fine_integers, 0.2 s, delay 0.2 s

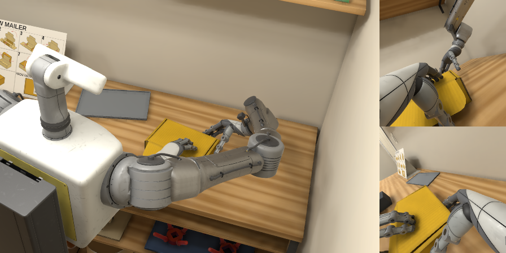R 671 -125 879, -62 44 -65, 70 68 -21, 104, tips 9 -10 133, 25 114 134, 6 113 136, -11 113 131. L 544 -89 862, 53 -20 -82, -84 -1 -54, 104, tips 8 13 132, 25 -112 134, 6 -113 135, -12 -113 131. Base. Camera -522 -645 2111, 66 34 -67, 50 -86 6
67124,-12548,87853,-9921,-20643,-1784,10370,873,-1020,13298,2515,11392,13424,642,11256,13574,-1147,11341,13132,54359,-8949,86163,-19147,20050,-7816,10370,837,1299,13202,2530,-11197,13450,628,-11349,13512,-1161,-11317,13123,0,0,0

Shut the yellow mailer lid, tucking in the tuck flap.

67113,-12535,87843,-9910,-20644,-1776,10370,844,-995,13352,2603,11916,13151,640,11277,13571,-1138,11271,13126,55267,-8881,86180,-19353,20059,-7624,9181,944,742,13325,2530,-11197,13550,628,-11249,13512,-1161,-11217,13123,-8,-3,-2
